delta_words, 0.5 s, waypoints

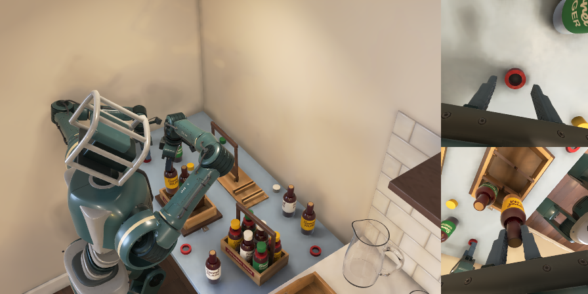R -214 1216 1289, -20 98 2, -17 -1 -98, 23. L -358 1396 1561, 0 100 0, 44 0 -90, 60. Base. Camera 1440, -1 66 75, 100 2 0

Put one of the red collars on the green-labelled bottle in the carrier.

R left 7 down 4 away 18 tipaway 0 close 10 L right 1 near 1 B500499500
